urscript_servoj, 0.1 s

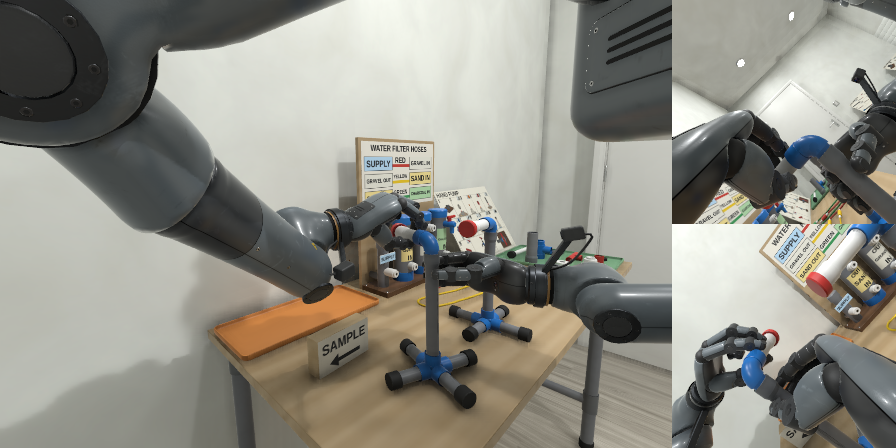R joints -7 17 -63 98 -3 10 95, 330 189 186, -17 99 0, 99 17 0, 13, tips 17 30 123, 25 60 124, 6 61 124, -14 60 120. L joints -33 65 -17 113 -6 50 30, 374 217 238, 51 -66 -55, -13 57 -81, 12, tips 17 -33 123, 25 -62 125, 6 -63 124, -14 -43 56. Torso joints 753. Camera -173 343 351, 99 1 -16, 1 -100 -4
servoj([-0.1153, 0.2976, -1.0982, 1.7188, -0.0455, 0.1674, 1.6493]) # right
rq_move(219) # right
set_thumb([0.017, 0.030, 0.123]) # right
set_index([0.025, 0.060, 0.124]) # right
set_middle([0.006, 0.061, 0.124]) # right
set_ring([-0.014, 0.060, 0.120]) # right
servoj([-0.5709, 1.1416, -0.3037, 1.9783, -0.0969, 0.8779, 0.5152]) # left
rq_move(222) # left
set_thumb([0.017, -0.033, 0.123]) # left
set_index([0.025, -0.062, 0.125]) # left
set_middle([0.006, -0.063, 0.124]) # left
set_ring([-0.014, -0.043, 0.056]) # left
set_torso([0.753])

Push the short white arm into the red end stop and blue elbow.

servoj([-0.1171, 0.3007, -1.0991, 1.7157, -0.0445, 0.1666, 1.6495]) # right
rq_move(255) # right
set_thumb([0.023, 0.074, 0.099]) # right
set_index([0.023, 0.033, 0.111]) # right
set_middle([0.006, 0.047, 0.118]) # right
set_ring([-0.014, 0.054, 0.118]) # right
servoj([-0.5548, 1.1447, -0.3062, 1.9657, -0.0931, 0.8806, 0.5204]) # left
rq_move(255) # left
set_thumb([0.023, -0.075, 0.099]) # left
set_index([0.023, -0.037, 0.113]) # left
set_middle([0.006, -0.042, 0.113]) # left
set_ring([-0.013, -0.042, 0.057]) # left
